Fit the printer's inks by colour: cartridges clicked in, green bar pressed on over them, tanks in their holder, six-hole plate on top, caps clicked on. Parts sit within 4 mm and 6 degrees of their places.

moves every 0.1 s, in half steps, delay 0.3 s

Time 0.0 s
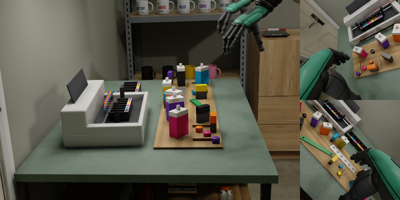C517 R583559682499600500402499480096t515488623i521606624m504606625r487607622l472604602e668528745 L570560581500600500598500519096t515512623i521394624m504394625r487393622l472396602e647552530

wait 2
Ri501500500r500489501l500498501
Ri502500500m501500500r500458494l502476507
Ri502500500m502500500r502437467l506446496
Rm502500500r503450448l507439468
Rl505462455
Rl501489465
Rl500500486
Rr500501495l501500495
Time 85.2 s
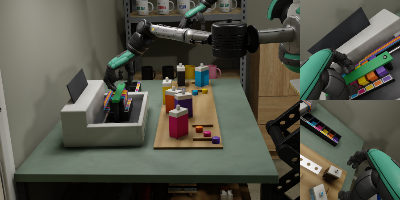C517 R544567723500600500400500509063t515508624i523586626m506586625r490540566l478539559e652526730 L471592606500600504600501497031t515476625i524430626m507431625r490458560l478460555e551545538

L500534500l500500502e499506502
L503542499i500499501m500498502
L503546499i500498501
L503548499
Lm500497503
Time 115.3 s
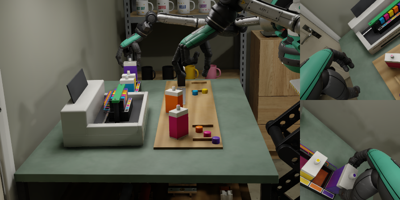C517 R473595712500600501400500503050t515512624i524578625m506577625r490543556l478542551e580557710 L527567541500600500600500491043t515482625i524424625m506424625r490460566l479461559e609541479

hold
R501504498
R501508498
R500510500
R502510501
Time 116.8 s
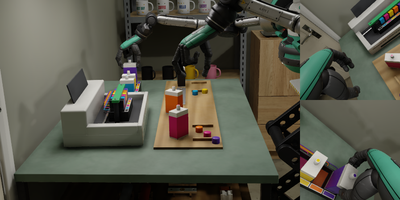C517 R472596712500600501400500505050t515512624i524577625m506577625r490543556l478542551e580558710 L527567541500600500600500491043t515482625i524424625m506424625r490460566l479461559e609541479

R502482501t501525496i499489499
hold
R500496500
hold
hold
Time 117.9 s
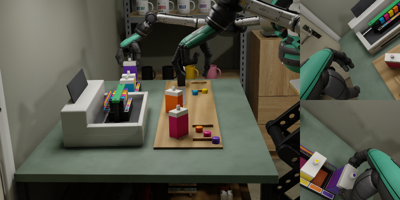C517 R472594712500600500400500504050t515512624i524578626m506577625r490543556l478542551e580557710 L527567541500600500600500491043t515482625i524424625m506424625r490460566l479461559e609541479

R503510499
R502510501
R502510501t500525496
R500510500
R500508500
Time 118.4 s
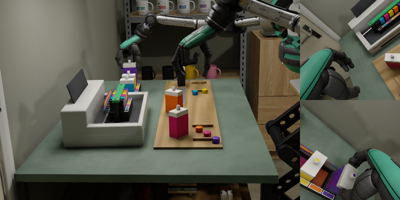C517 R472597712500600500400500503050t515512624i524578626m506577625r490543556l478542551e580558709 L527567541500600500600500491043t515482625i524424625m506424625r490460566l479461559e609541479

R500508500
R500508500
R500510500
R500510500
R502510501
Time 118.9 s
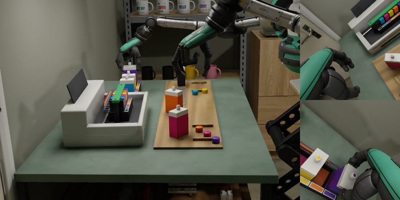C517 R472599712500600500400500504050t514512624i524578626m506577625r490543556l478542551e580559709 L527567541500600500600500491043t515482625i524424625m506424625r490460566l479461559e609541479

R502510501
R500510500
R500510500
R500508500
R500506500
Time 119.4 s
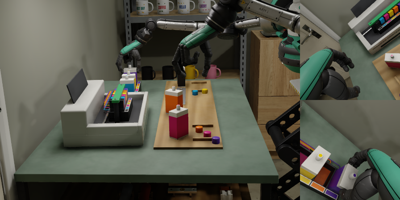C517 R472602712500600500400500504050t514512624i524578626m506578625r490543556l478542551e580560709 L527567541500600500600500491043t515482625i524424625m506424625r490460566l479461559e609541479

hold
hold
hold
R500500500t500513499i500494500m500494499
R499498502t500501500i500500501m500499500
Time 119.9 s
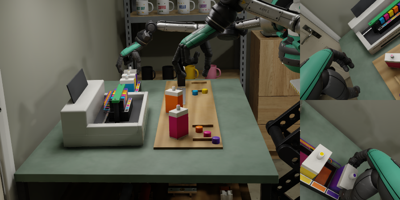C517 R472604712500600500400500504050t514512624i524577626m506577625r490543556l478542551e580561709 L527567541500600500600500491043t515482625i524424625m506424625r490460566l479461559e609541479

Rt500499500i500501500m500501500
R500494500t500499500i500502500m500502500
R500472500t500499500i500502499m500502500
R504448502500498500500t500498500i500503500m500503500
R516430503500488500500t500493500i500509500m500509500r500498504l501498502
R532428506500476500500t500492500i500510500m500511500r500499504l500499503
R540440510498468499500t500495500r500498507l501498506
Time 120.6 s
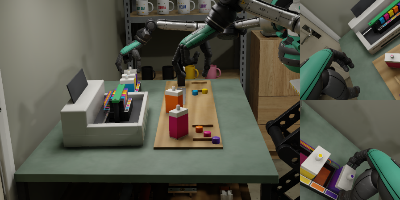C517 R472601712500600500400500503056t514509625i524580626m507580626r490543556l478542551e580560709 L527567541500600500600500491043t515482625i524424625m506424625r490460566l479461559e609541479

R543458511498464499500t500499500r500500504l500499504
R546474510498462499500r500500503
R549482509498460499500r500500502l500500502e526492525
R549486509498460499500r500500502
R548488511500462500500r500500502
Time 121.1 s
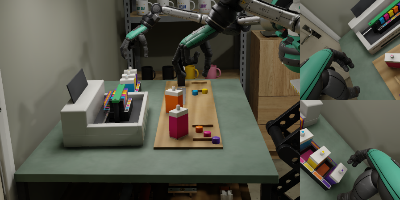C517 R481586714500600500402500479073t514502625i524590626m507591626r490541563l478540557e584556715 L527567541500600500600500491043t515482625i524424625m506424625r490460566l479461559e609541479

R548494511501462498500l501500501
R550496512499462497500r500499501
R550500510498460499500r500499501
R548502511498460499500l500500501
R548504511498462499500
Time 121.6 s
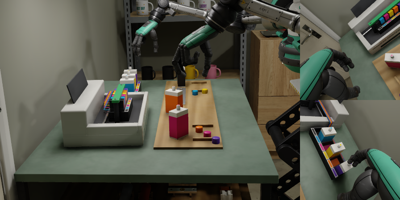C517 R493583717500600501416500446073t514502625i524590626m507591626r490541565l479540559e591555720 L527567541500600500600500491043t515482625i524424625m506424625r490460566l479461559e609541479

R548504511498462499500
R550506510499462497500
R550508510501462498500
R550510512500462500500
R548512511498462499500
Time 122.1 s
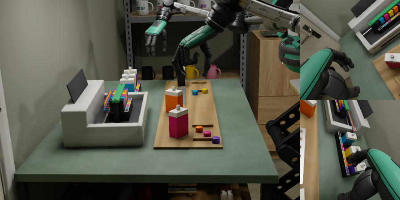C517 R506584720500600500439500420073t514502625i524590626m507591626r490540566l478539560e596556723 L527567541500600500600500491043t515482625i524424625m506424625r490460566l479461559e609541479

R548514511499462497500
R546516510499460497500
R546518510498460499500
R544520509500462500500
R539522507500468500500
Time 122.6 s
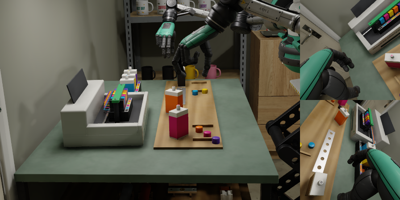C517 R518587723500600500470500405073t514502625i524590626m507591626r490540566l479540560e599557725 L527567541500600500600500491043t515482625i524424625m506424625r490460566l479461559e609541479

R531522505499474497500
R520524505499484497500e508500502
R512526503
R508516502
hold
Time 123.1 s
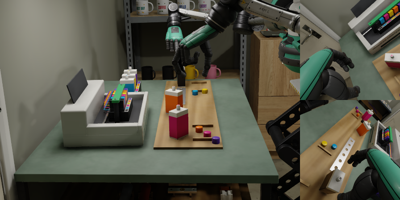C517 R528593725500600500499500400073t514502625i524590626m507591626r490540566l479540560e602558726 L527567541500600500600500491043t515482625i524424625m506424625r490460566l479461559e609541479

hold
hold
R498516499t501501500i500498500m500497500
R497534496t501504500i500496500m500495500
R499542497
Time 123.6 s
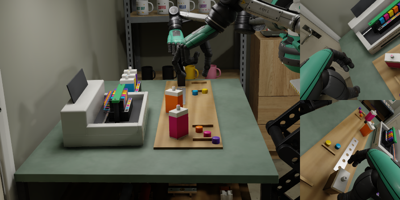C517 R529596726500600500500500400073t514502625i524590626m507591626r490540566l479540560e603558727 L527567541500600500600500491043t515482625i524424625m506424625r490460566l479461559e609541479

R500536500t500504500i500496500m500495500
R500526500t500504500i500496500m500495500
R500516500t500504500i500496500m500495500
R500508500t500504500i500496500m500495500
Rt500504500i500495500m500494500
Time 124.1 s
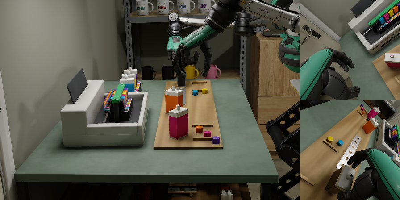C517 R529604725501600500500500400063t515507625i524585626m507585626r490540566l479540560e603561726 L527567541500600500600500491043t515482625i524424625m506424625r490460566l479461559e609541479

Rt500504500i500495500m500494500
Rt500499500i500495500m500499500
Rt500501500i500499500m500499499
Rt500510499i500497499m500495498r500500499l500500499
Rt501520498i499493499m500491498r500500497l500500497
Rt501525496i499489498m499488497l501500497
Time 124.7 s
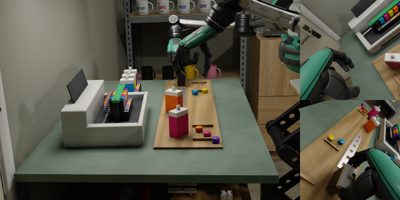C517 R529606725501600500500500400054t515509625i524578626m507579626r490540566l479540560e603561726 L527567541500600500600500491043t515482625i524424625m506424625r490460566l479461559e609541479

R501496498r500500497
R496476494t501524496i499487498m499486497r500500497l501501498
R488452488500504500500l501500498
R474440475500516500500r500500497l500500498
R463440461500530500500i499488498l500500498
R454446452500538500500r500501497l500500498
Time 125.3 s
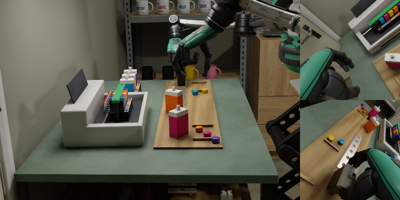C517 R529604725501600500500500400050t515512624i524578625m506578625r490540562l479540556e603561726 L527567541500600500600500491043t515482625i524424625m506424625r490460566l479461559e609541479

R453452449500540500500
R451460449500540500500r500501498l500501498
R451462449501540503500e492490498
R452466447499540502500e490490498
R452468447499540502500r500501499l500501499
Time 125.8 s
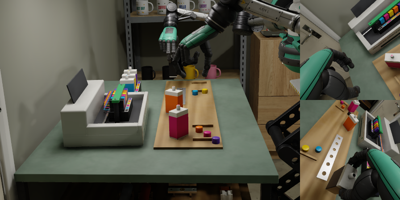C517 R519590715501600499475500403050t515512624i524578625m506577625r490541558l479540553e601559725 L527567541500600500600500491043t515482625i524424625m506424625r490460566l479461559e609541479

R450472446500538500500
R449472448502538501500
R449474448502540501500r499501499
R449474448499540502500
R450476446499540502500
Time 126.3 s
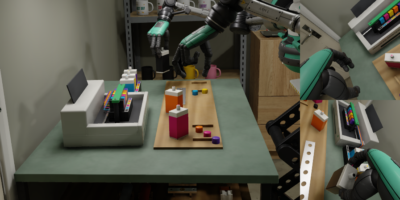C517 R507582701501600499443500418050t515512624i524577625m506577625r490542556l478542551e597557723 L527567541500600500600500491043t515482625i524424625m506424625r490460566l479461559e609541479

R450478446501540503500
R450482446502540501500
R450482446500538500500
R452486447499538502500
R452488447501540503500
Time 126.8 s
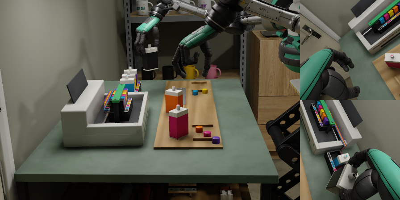C517 R493576687500600499417500444050t515512624i524578625m506577625r490542556l478542551e589556718 L527567541500600500600500491043t515482625i524424625m506424625r490460566l479461559e609541479

R451492449502540501500e459484459
R453494449500540500500e459484455
R455502450499540502500e460486453
R458512454501538503500
R465540462502528501500
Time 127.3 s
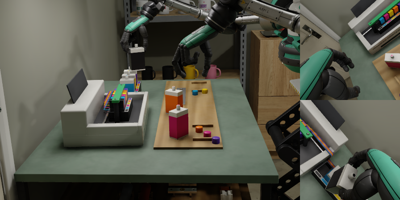C517 R480573673500600499403500476050t515512624i524578625m506577625r490542556l478542551e578553708 L527567541500600500600500491043t515482625i524424625m506424625r490460566l479461559e609541479

R475568473500516500500
R489582486500508500500
R497574496
R503556499
R502538501
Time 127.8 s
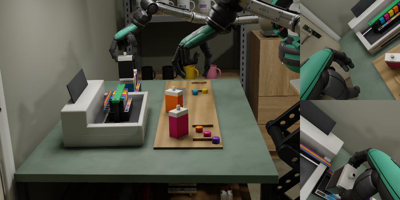C517 R470581662500600499400500503050t515512624i524577625m506577626r490542556l478542551e570553697 L527567541500600500600500491043t515482625i524424625m506424625r490460566l479461559e609541479

R500518500
hold
hold
hold
R502500501
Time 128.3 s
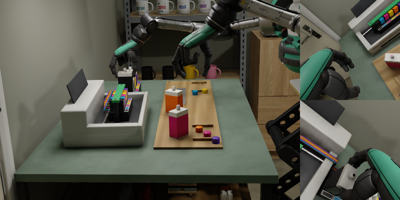C517 R470594662500600499400500505050t515512624i524577625m506577626r490542556l478542551e571560697 L527567541500600500600500491043t515482625i524424625m506424625r490460566l479461559e609541479

R502504501500498500500
R502506501
R502508501
R502510501
R500510500
R500510500
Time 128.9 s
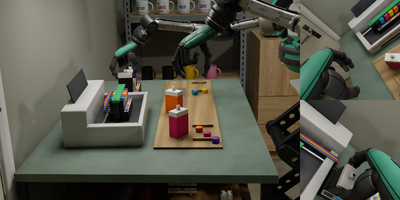C517 R470595662500600499400500504050t515512624i524577625m506577626r490542556l478542551e571560697 L527567541500600500600500491043t515482625i524424625m506424625r490460566l479461559e609541479

R501510498
R503510499
R503508499
R502508501
R500510500
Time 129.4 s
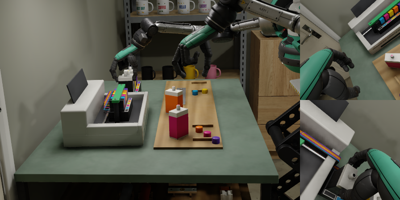C517 R470599662500600499400500504050t515512624i524578625m506577625r490542556l478542551e572561697 L527567541500600500600500491043t515482625i524424625m506424625r490460566l479461559e609541479

R500510500
R500510500
R502510501
R502510501
R502508501
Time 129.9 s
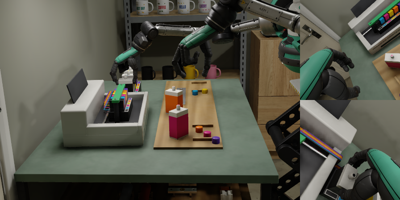C517 R470601662500600499400500504050t515512624i524577625m506577626r490542556l478542551e572563697 L527567541500600500600500491043t515482625i524424625m506424625r490460566l479461559e609541479

R501508498
R501506498
hold
hold
hold
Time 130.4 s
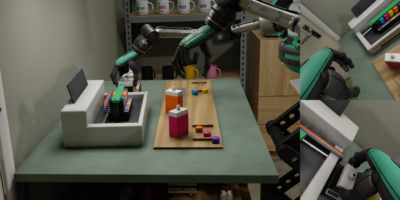C517 R470604662500600499400500504050t515512624i524577625m506577625r490542556l478542551e572564697 L527567541500600500600500491043t515482625i524424625m506424625r490460566l479461559e609541479

Rt500513499i499494500m500493499 L500482491
R502498501t500501500i500500501m500499500 L498466477
Rt500499500i500501500m500501500e500492504 L494466451
R501494498t500498500i500501500m500501500 L491480430
R502476496t500498500i500502500m500502500 L493502429
R508454488500498500500t500498500i500503500m500502500 L496522443
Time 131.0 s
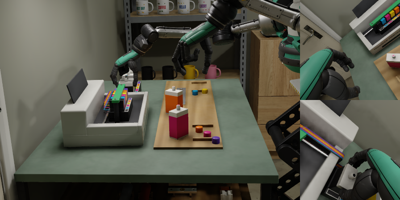C517 R470604662500600499400500504052t515511625i523579626m506578626r490542556l478542551e572564697 L527564539500600500600500491043t515482625i524424625m506424625r490460566l479461559e610541479

R519442465500492500500t500493500i500508500m500510500r500500503l500499503 L498530466
R531444437500484500500t500493500i500509500m500511500r500499503 L500526485
R540454419500478500500t500495500r500498507l501498506 L500516496
R544464415500476500500m500503500r500499504l501499503 L500506500
R546472411501476498500r500500504l500500503
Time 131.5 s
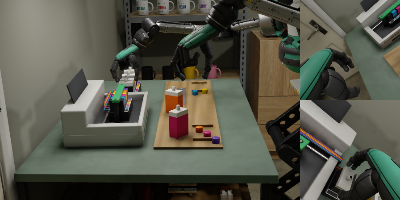C517 R472596659499600499400499501061t515507625i523583626m506583626r490542556l478542551e572561698 L525565524500600500600500491043t515482625i524424625m506424625r490460566l479461559e618542478

R547478409499476497500r500500502l500500502e491492487
R546482407498476499500t500501500r500500502
R546484407500476500500r500500502
R547490407500476500500l501500501
R547492407500476500500
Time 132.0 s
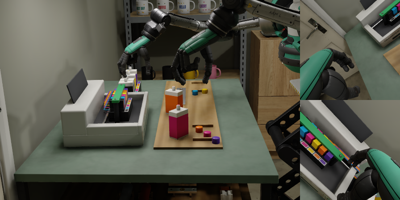C517 R483587637500600500402500481073t515502625i524590626m506591626r490541563l478540557e570559696 L525567523500600500600500491043t515482625i524424625m506424625r490460566l479461559e619542478

R547496407498476499500r500499501
R547496407498476499500l500499501
R547498407500476500500e483496461
R548502406500476500500
R547506407500476500500
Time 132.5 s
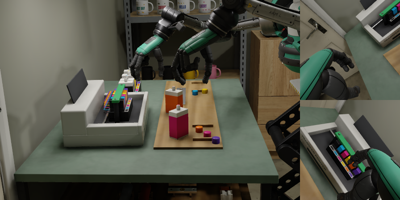C517 R496585612500600499408499460073t515503625i524590626m506591626r490541565l479540559e567560689 L525567523500600500600500491043t515482625i524424625m506424625r490460566l479461559e619542478

R547508407500476500500
R547516409500476500500
R545524413500476500500
R536532426500480500500
R527536446498486499500
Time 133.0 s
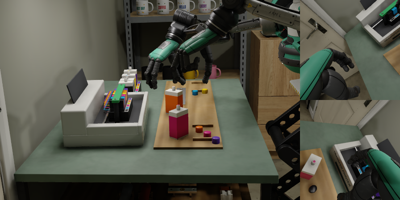C517 R508586588500600500419500441073t515503625i524590626m506591626r490540566l478539560e563560677 L525567523500600500600500491043t515482625i524424625m506424625r490460566l479461559e619543478

R516534470
R508530488e503508495
R504518497500500500500
hold
hold
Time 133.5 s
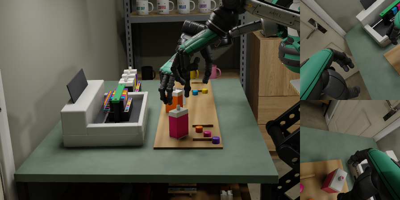C517 R517594571500600500429500430073t515503625i524590626m506591626r490540566l478539560e563564667 L525567523500600500600500491043t515482625i524424625m506424625r490460566l479461559e619543478

hold
R497516501t500502500i500499500m500498500
R496532500t500504500i500497500m500495500
R496538500t500504500
R498532499t500504500i500497500m500495500
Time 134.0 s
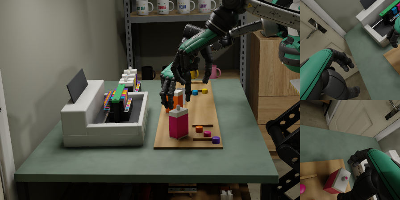C517 R517596571500600500429500430073t515503625i524590626m506591626r490540566l478539560e563564667 L525567523500600500600500491043t515482625i524424625m506424625r490460566l479461559e619542478

R500524500t500504500i500497500m500495500
R502516501t500504500i500497500m500495500
R502510501t500504500i500497500m500494500
Rt500504500i500497500m500494500
Rt500504500i500496500m500494499
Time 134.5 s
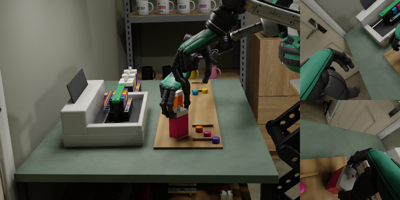C517 R516605571500600500429500430061t515509625i523586626m506584626r490540566l478539560e564568667 L525567523500600500600500491043t515482625i524424625m506424625r490460566l479461559e619542478

Rt500499500m500499499
Ri500496500
Ri500495500
Ri500495500
Rt500504500i500498500m500498500
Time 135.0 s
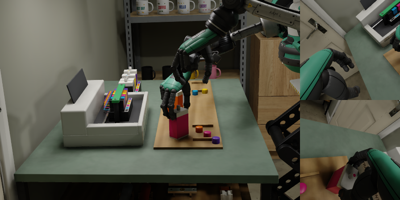C517 R516606571500600500429500430055t515510625i523581626m506579626r490540566l478539560e565569667 L525567523500600500600500491043t515482625i524424625m506424625r490460566l479461559e619542478

Rt501514499i500495499m500494499r500501498l501501498
Rt501523497i499491498m500491498r500500497
Rt501525496i499489498m500490497l501501497
Rt501525496i499487498m500487497r500500497
Rr500500497l501500498
Rr500500497l500500498
Rt502525496r500500497l500500498
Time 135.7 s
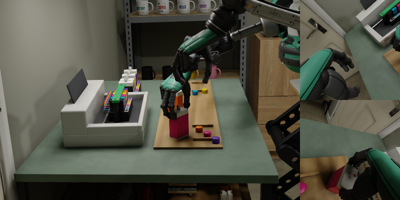C517 R516606571500600500429500430051t515512624i524578625m506578625r490540563l479540557e565569667 L525567523500600500600500491043t515482625i524424625m506424625r490460566l479461559e619542478

R500494500
R498476504r500501497l500501498
R495452511
R487432532500506500500
R479422554500512500500r500501498l500501498
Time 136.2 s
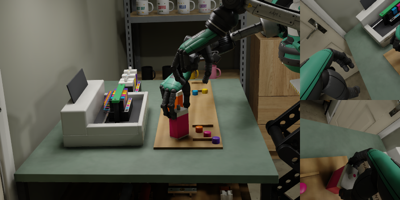C517 R516605571500600500429500430050t515512624i524577625m506578625r490540559l479540554e565569667 L525567523500600500600500491043t515482625i524424625m506424625r490460566l479461559e619542478

R471428572500516500500e497466545
R467438581500518500500e501468549
R463450589500520500500t502525496r500502499e505476551
R464456591500520500500e509480551
R463462593503520499500
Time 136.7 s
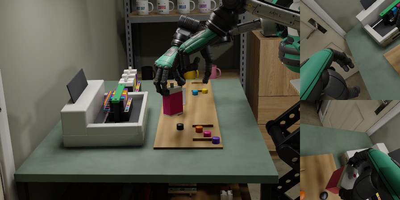C517 R511588583500600500423500436050t515512624i524577625m506578625r490542556l478542551e563562673 L525567523500600500600500491043t515482625i524424625m506424625r490460566l479461559e619542478

R462464595503520499500
R462472597500522500500
R462474597500522500500
R462476597502520501500
R460478596502520501500
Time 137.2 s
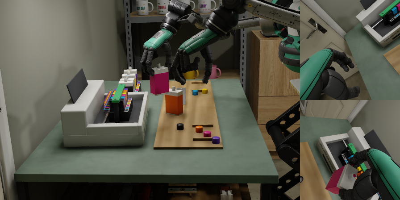C517 R501578607500600500413500451050t515512624i524577625m506578625r490543556l478542551e566557686 L525567523500600500600500491043t515482625i524424625m506424625r490460566l479461559e619542478

R459482598500522500500e515484534
R461484599500522500500e514486531
R461486599502522501500e513486528
R461490599502520501500
R461490599502520501500
